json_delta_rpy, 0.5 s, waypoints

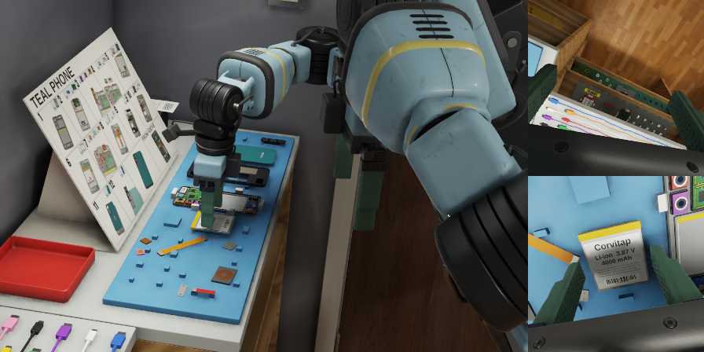R 458 -308 47, 0 0 -100, -26 -97 0, 66. L 330 157 335, 0 0 -100, 0 100 0, 110. Base. Camera 538 923 744, -12 -88 -45, -99 10 7

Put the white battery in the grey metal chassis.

{"right": {"position": {"x": -0.3, "y": 0.0, "z": -13.7}, "rotation": {"roll": 0.5, "pitch": -0.2, "yaw": 0.0}}, "left": {"position": {"x": 0.2, "y": 0.1, "z": -0.1}}, "base": {"forward": 0.1, "left": 0.0, "turn_left": 0.0}}
